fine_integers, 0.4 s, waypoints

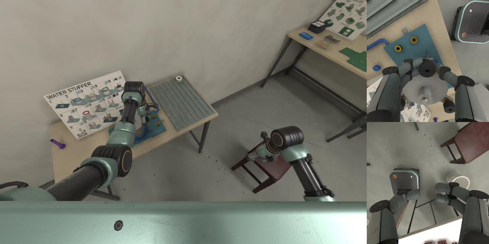R 350 -348 969, 1 1 -100, 7 -100 -1, 26, tips 0 -22 130, 12 21 131, -12 21 131. L 585 206 956, 0 0 -100, -100 -2 0, 23, tips 0 21 146, 12 -18 146, -12 -21 146. Base. Head 0 57. Camera 123 -3 1654, 54 0 -84, 0 -100 0
35040,-34823,96943,-31338,-1145,-120,2603,0,-2209,12957,1152,2103,13086,-1151,2104,13096,58470,20619,95634,22358,-21983,3,2303,0,2060,14562,1151,-1799,14616,-1151,-2108,14642,0,0,0,7,10010

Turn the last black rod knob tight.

35070,-34760,96959,-31358,-1145,-128,2609,0,-2275,13025,1151,2114,13077,-1152,2124,13107,58629,21114,95644,10674,-29548,-9,827,0,507,13958,1152,-892,14318,-1151,-1078,14345,5,7,0,2,10010
